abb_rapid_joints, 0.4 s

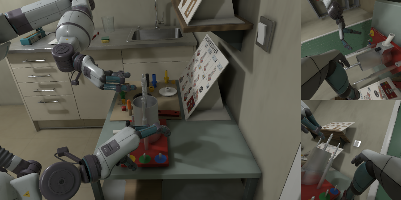R joints 85 67 -68 104 34 1 51, 822 -255 973, 54 51 -67, 63 28 72, 119, tips 21 -14 152, 30 130 154, 6 130 154. L joints 137 34 -116 128 7 -66 28, 748 -12 1079, 92 28 -26, -29 96 0, 60, tips 22 -3 153, 22 -113 154, 9 -54 93. Torso joints 407. Base. Camera 875 -734 1419, -6 86 -51, 100 4 -6
T_ROB_R: MoveAbsJ [85.4,67.3,-68.3,103.7,34.1,1.4,51.0], vmax, fine, tool0;
T_ROB_R: g_MoveTo 119.0;
T_ROB_R: Set_thumb [21.3,-13.6,151.9];
T_ROB_R: Set_index [29.9,129.7,153.6];
T_ROB_R: Set_middle [5.8,130.3,154.5];
T_ROB_L: MoveAbsJ [137.4,33.5,-116.2,127.5,6.5,-66.3,28.1], vmax, fine, tool0;
T_ROB_L: g_MoveTo 60.3;
T_ROB_L: Set_thumb [21.7,-2.9,153.2];
T_ROB_L: Set_index [21.9,-113.2,154.3];
T_ROB_L: Set_middle [8.6,-54.0,93.1];
Set_torso [406.6];
Set_base [0.0,0.0,0.0];

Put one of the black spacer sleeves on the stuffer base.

T_ROB_R: MoveAbsJ [85.4,67.2,-68.3,103.6,34.1,1.4,51.0], vmax, fine, tool0;
T_ROB_R: Set_thumb [21.2,-13.5,151.9];
T_ROB_R: Set_index [30.0,129.5,153.6];
T_ROB_R: Set_middle [5.7,130.2,154.5];
T_ROB_L: MoveAbsJ [140.3,41.3,-115.4,128.1,24.2,-62.2,29.0], vmax, fine, tool0;
T_ROB_L: g_MoveTo 36.3;
T_ROB_L: Set_thumb [21.0,-20.1,153.3];
T_ROB_L: Set_index [21.2,-95.8,154.3];
T_ROB_L: Set_middle [8.6,-54.0,92.9];
Set_base [0.2,0.0,0.0];
